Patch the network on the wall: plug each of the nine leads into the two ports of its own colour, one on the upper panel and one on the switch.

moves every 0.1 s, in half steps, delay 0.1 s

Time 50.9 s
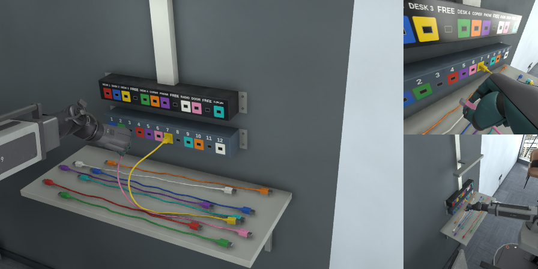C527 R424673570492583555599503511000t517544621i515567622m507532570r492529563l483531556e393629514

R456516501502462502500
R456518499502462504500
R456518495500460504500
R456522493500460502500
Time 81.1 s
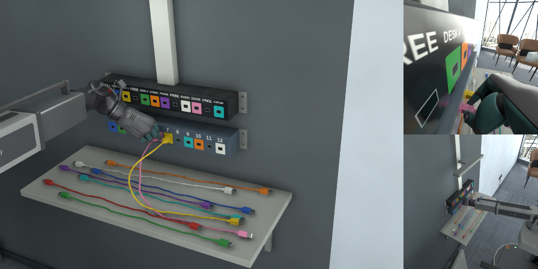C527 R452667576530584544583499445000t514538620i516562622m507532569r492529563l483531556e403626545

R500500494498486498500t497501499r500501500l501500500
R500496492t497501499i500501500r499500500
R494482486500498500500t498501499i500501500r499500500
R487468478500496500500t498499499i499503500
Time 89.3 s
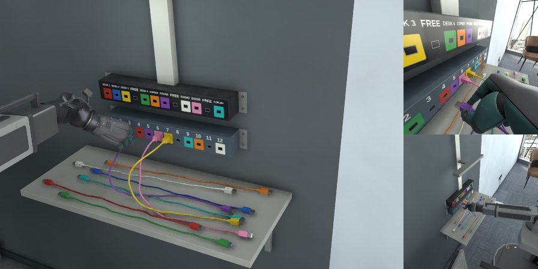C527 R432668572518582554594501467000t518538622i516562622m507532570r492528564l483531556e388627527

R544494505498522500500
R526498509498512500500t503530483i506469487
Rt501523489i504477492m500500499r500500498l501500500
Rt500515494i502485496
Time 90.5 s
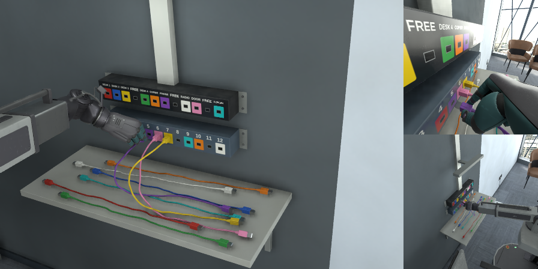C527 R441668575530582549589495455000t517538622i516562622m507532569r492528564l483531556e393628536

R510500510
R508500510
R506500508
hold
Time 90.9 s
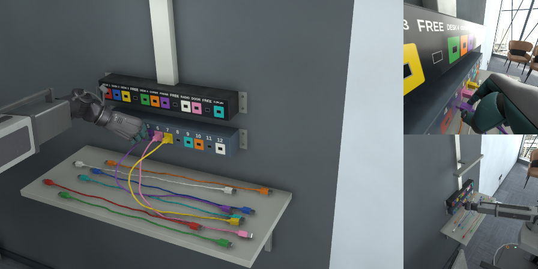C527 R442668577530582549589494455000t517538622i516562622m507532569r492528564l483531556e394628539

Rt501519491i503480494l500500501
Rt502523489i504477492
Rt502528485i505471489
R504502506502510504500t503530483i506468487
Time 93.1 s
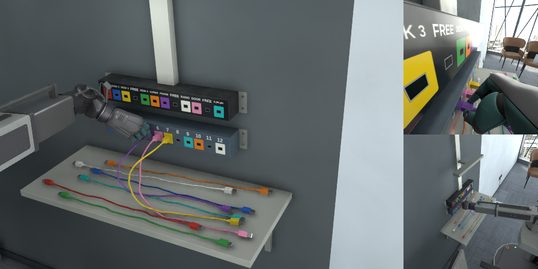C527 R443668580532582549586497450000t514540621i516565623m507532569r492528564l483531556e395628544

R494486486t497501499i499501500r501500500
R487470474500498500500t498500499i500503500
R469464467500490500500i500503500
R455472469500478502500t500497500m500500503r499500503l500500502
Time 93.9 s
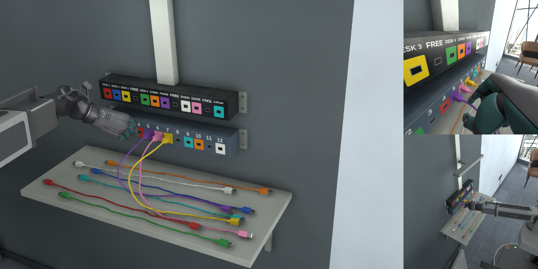C527 R431663573519582554596496472005t513532621i515571623m507533575r492529569l482531561e387623527

R448528504498460504500i500498500m499501503r500501503l500500505
R446528502498460502500i500497500m499501503r500502504l500501506
R446528502500460502500r500501503
R444530502500460504500m500501503r500501503
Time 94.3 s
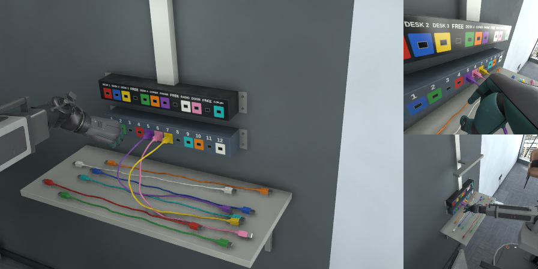C527 R419668574502583556600497500009t515528622i515569623m506535581r492530575l482531568e384627519

R444528500500462504500m500501503
R442528500500460504500l500501501
R444528498500460504500m500501502
R444530498500460504500m500500502
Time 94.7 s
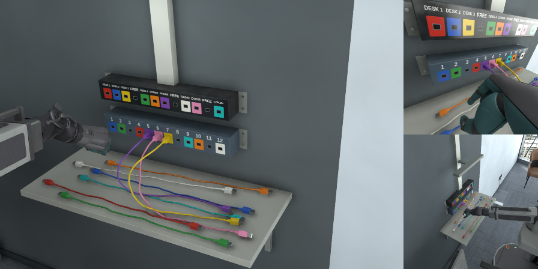C527 R406675575486583554596499527009t515527622i515567623m506536585r492531578l482532570e381631513

R444532496500460504500
R442532494500460504500m500500501
R444534490500460502500
R444536488502460502500
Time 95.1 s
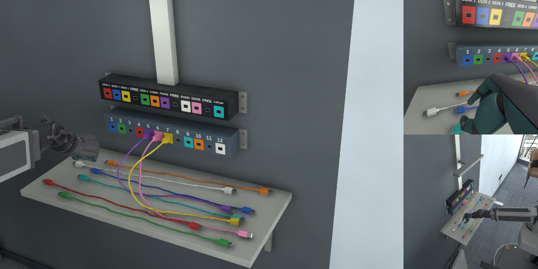C527 R393681574470582548585500553009t515527622i515567623m506536587r492531578l482532570e380636509

R444538486502460504500
R446536484502460504500
R452538484500460504500
R456540487500462504500
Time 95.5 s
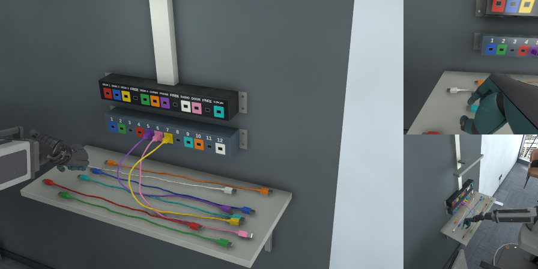C527 R380689570457582539566500575009t515527622i515567623m506536587r492531578l482532570e380642506

R466536491502470504500
R478526493502478502500
R490514496500486502500
hold
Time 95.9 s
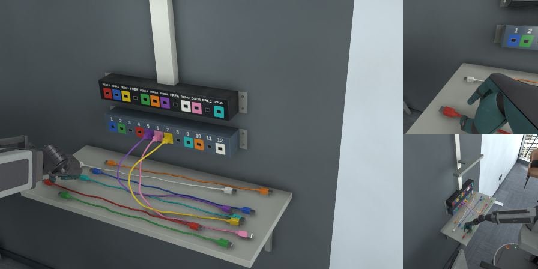C527 R372696568449581529549500587009t515527622i515567623m506536587r492531578l482532570e381649505

hold
hold
R484504511498502500500
R467506523
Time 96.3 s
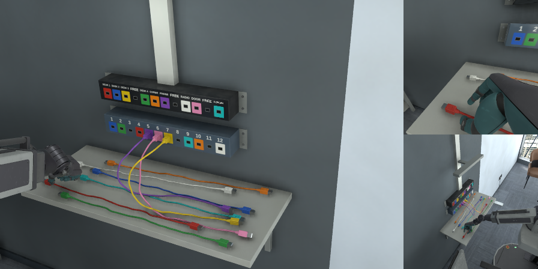C527 R372696568448581527546500589009t515527622i515567623m506536587r492531578l482532570e382649506

R463510525500502500500
R471512521500502500500
R482514513
R490516508
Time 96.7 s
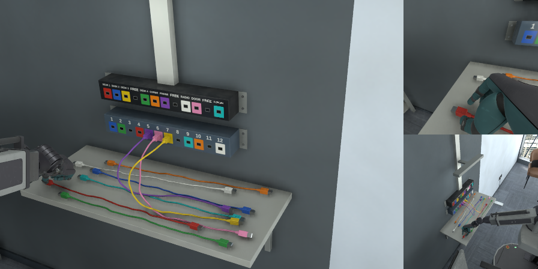C527 R365698572448581528548501588009t515527622i515567623m506536587r492531578l482532570e376651510

R496518502
R500518500
R502512500
hold
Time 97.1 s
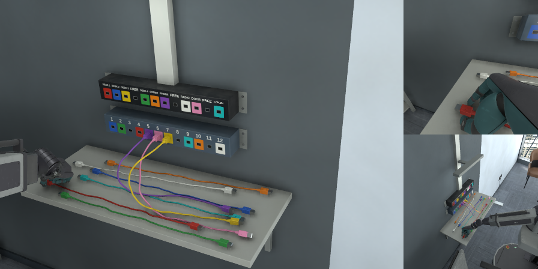C527 R363702573448581528548501588009t515527622i515567623m506536587r492531578l482532570e374654511

hold
Rt499501500
Rt499504500i500497499
hold
Rt499504500i500498500
Rt499504500i500502501
Rt499504500i500502501
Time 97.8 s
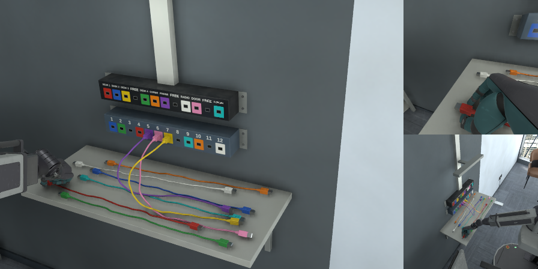C527 R363702573448581527548501588005t516530622i516564622m506536587r492531578l482532570e374654511

Rt499505500i500498500
Rt498505500i500495499
Rt498505500
Rt498505500
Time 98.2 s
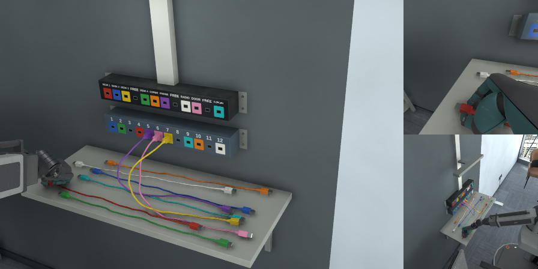C527 R363702573448581527548501588001t517533622i516564622m506536587r492531578l482532570e374654511

Rt498502499i499504501
Rt499510496i500496499m500499498r500499498l501500499
Rt500517492i502486496m500498496r500499496l501499496
Rt501522490i503479494m500498496l502499496
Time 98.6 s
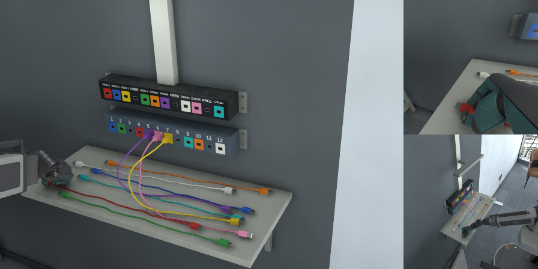C527 R363702573448581527548501588000t517536622i515564622m506536587r492531578l482532570e374654511

Rt500513495i502487497m500498496r500499496l502499496
Rt500507498i501493499m500498496r500499496l502500496
Rm500498496r500499496l501499496
Rm501499496r500499496l501499496
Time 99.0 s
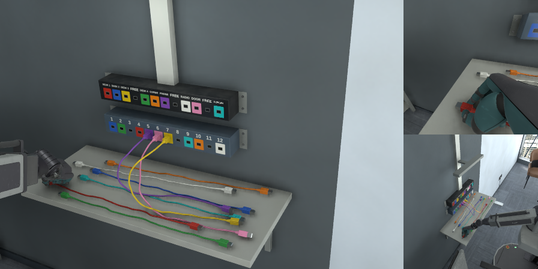C527 R363702573448581528548501588000t517538621i516563622m506534582r492530574l483531565e374654511

Rm501499496r500499496l500499496
R502498500500502500500t500510496i501491498m500499496r500499496
R508480502500508500500t501514494i502487496m500499496r500499496l500500498
R514458502500514500500i502486496m500499496r500499496l500501498
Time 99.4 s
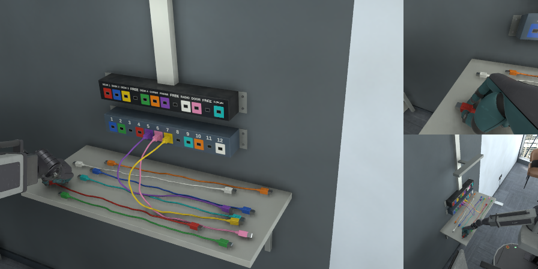C527 R363702573449581528549501587000t516538621i516563622m507532576r492529569l483530560e374654511

R524442505498524500500t501516494i502483496m500500496r500500496
R532436507498532500500i503483496l500501498
R538438509498538500500t501518493i503481495m500500498r500500497
R542444509498540500500t502522490i503479493m500501498r500501497
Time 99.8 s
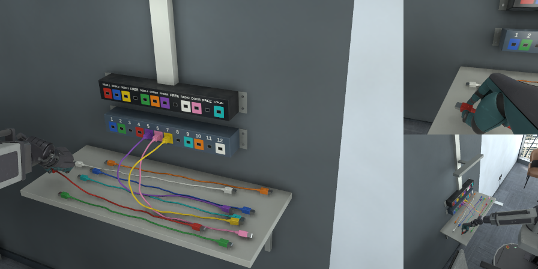C527 R369690574455581536564501577000t516537622i516562622m507532572r492528565l483531557e372645510

R548450510498542498500t503527487i504476492m500501498
R552456508498540498500t504530484i505473489l501500501
R556462508500540500500t505532482i506469487
R562470508500540500500t505534480i507465485
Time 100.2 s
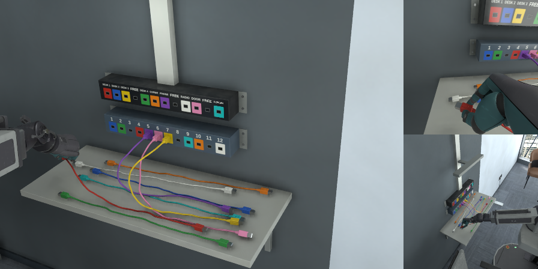C527 R379679576467582546583502556000t516538622i516562622m507533570r492529564l483531556e370635511

R566478508498542498500i507465484
R568482508498540498500
R570486506498540498500
R572488504498540498500
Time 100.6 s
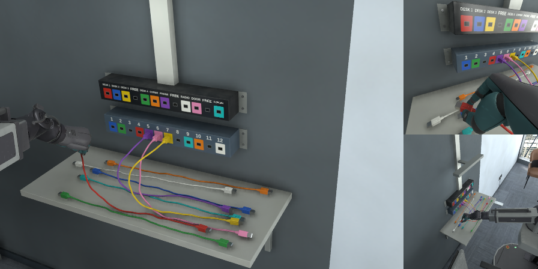C527 R392675578481582553595502530000t516539622i516562622m507533570r493529564l483531556e372631515

R572490500500542500500
R570492498500540500500
R568492496498540498500
R566490494498540498500
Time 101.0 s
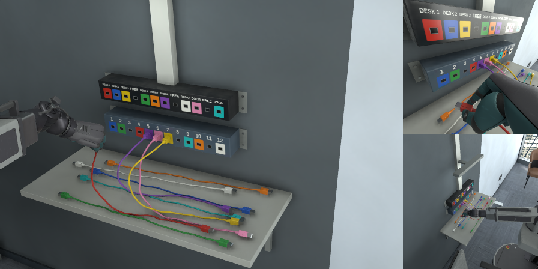C527 R407672578497583556600502502000t516538622i516562622m507533570r493529564l483531556e376629521

R566488490500542498500
R566488488500540498500
R564488488498540498500
R562488492498538500500
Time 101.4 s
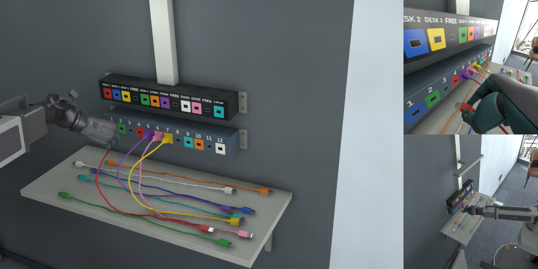C527 R421669575514582555597501474000t516538622i516562622m507533570r493529564l483531556e380627527

R554490504500530500500
R542494513500520500500t505531482i506469487
R526498513500512498500t504524488i504477492m500499499r499500498l500500499
Rt502516493i502485496
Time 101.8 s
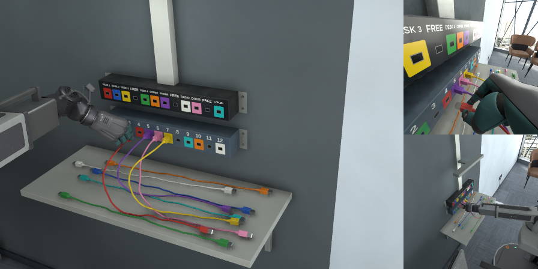C527 R431667576524583551590501456000t517539622i516562622m507533570r493529564l483531556e386626536

hold
Rr500500499l501500501
hold
hold
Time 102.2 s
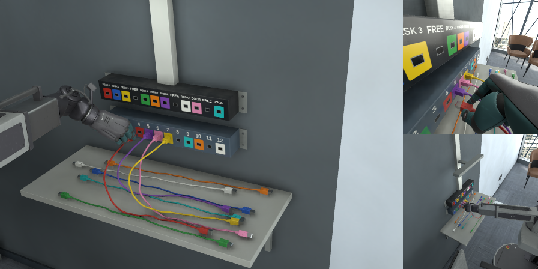C527 R432667577526582551589500455000t517539622i516563622m507532569r492529563l483531555e387626537

hold
R508502512494500498500
R513502522490498496500
R513502524
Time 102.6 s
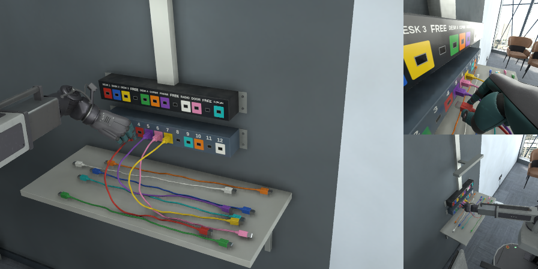C527 R432667578527583548589498455000t517539622i516563622m507532569r492529563l483531556e387626538

R509502516
R508500512
R508500510
R506500506
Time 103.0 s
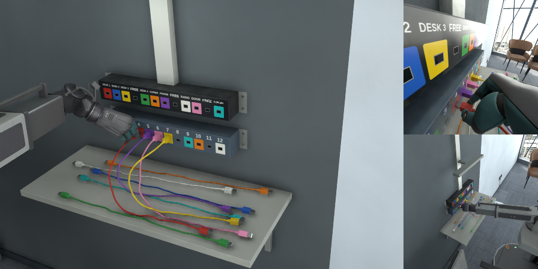C527 R434668581527584547589496455000t517539622i516563622m507532569r492529563l483531556e388626543

R504500502
Rt502517493i503481495m500501501
Rt502516494i503483496
hold
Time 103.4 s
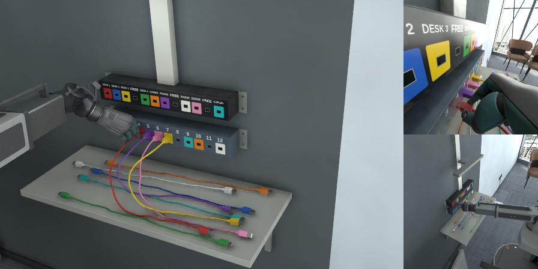C527 R434668582527584547589496455000t517538622i516562622m507532570r492529563l483531556e389626544

Rt502522490i503479494r499500500
R502502506502508502500t503526487i504476492
R504502512502518504500m500500499
R504502514502520504500r500500499
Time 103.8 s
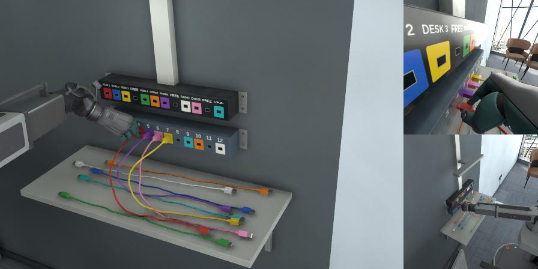C527 R434668582528584547588497452000t517538622i516561622m507533570r492529564l483531556e389626545

R505502516502518504500t503529485i505473490
R505502516504516504500t504532482i506469487
R507502520504516504500t506534480i507465485
R507504520502512504500i507464484
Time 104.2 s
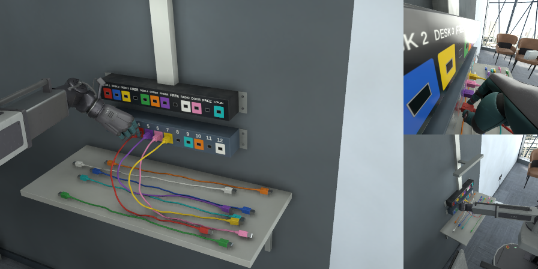C527 R435667584532584544581501441000t514540621i516563622m507533570r492529563l483531556e389626551

R509504522502510504500t508532481i507464484
Rt509531482
R505504516
Rt508531482
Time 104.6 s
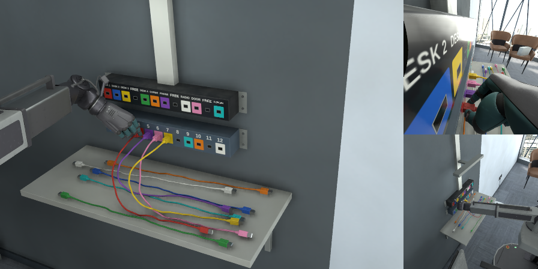C527 R436667585533584543577503436000t512542620i515564623m507533570r492529563l483531556e390625556

hold
hold
hold
R502504502498486498500
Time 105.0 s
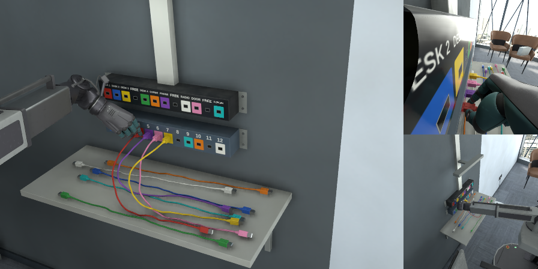C527 R436667586533584543577503436000t511543620i515565623m507533570r492529563l483531556e390625556

R500504492496474494500t507523488i505470490
R500502490496472494500t502509496i502490498r500500499
R502500492498476496500t497501499i499501500r499500500l499500500
R502500494498486498500t497501499i499501500r499500500l499500500
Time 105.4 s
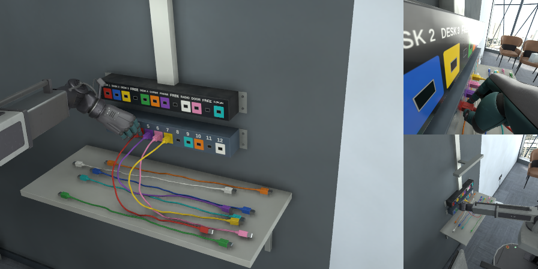C527 R435668585529584546585499448000t514541621i516565623m507533570r492529563l483531556e389626550

R500498494498494498500t496501499i499501500r501500500l501500500
R496484486t498501499i500501500r501500500l501500500
R489470476500496500500t499498499i500503500m500500501r500500501l501500501
R479460465500488502500i500503500
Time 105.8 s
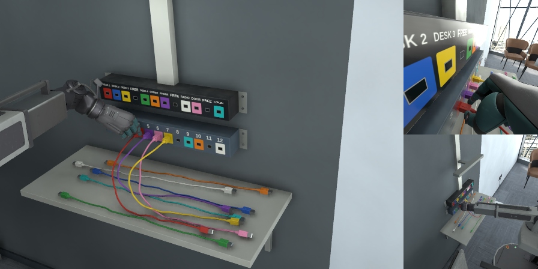C527 R435666583528584546588497452000t511539621i515567623m507533570r493529564l483531556e389625547

R469460461500480504500t501496500m500500503r499500503l500500503
R469476467500470504500t502491501i500503500m500501510r499501505l500500504
R473496479500464506500t503491501i500501500m500501506r500501505l500500507
R474510485500462506500t503493501i500499500m499503510l500501510
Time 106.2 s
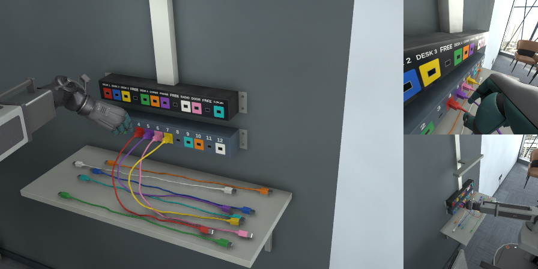C527 R428659576518585550595499468004t512533621i515571623m507533576r492529568l482531559e386619534

R476514487500464506500m499502507r500501503l500500505
R478516489500464506500i500497500m499502507r500501503
R476518491500462508500m500501504r499501503l500501502
R476520491500462508500m500501503r499501503
